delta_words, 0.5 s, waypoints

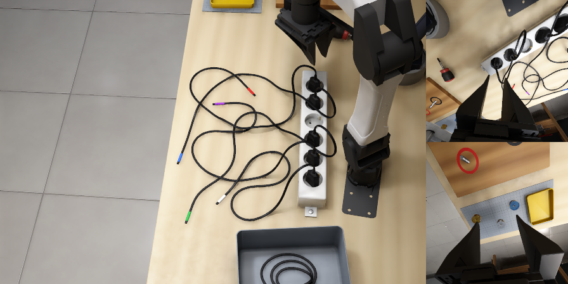R 45 1107 1366, 4 100 -3, -20 -2 -98, 75. L 160 1080 916, 2 100 -1, -77 1 -64, 30. Camera 2074, -5 83 55, 100 6 0

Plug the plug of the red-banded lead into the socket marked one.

L up 21 away 1 tipaway 1 tipleft 1 close 1
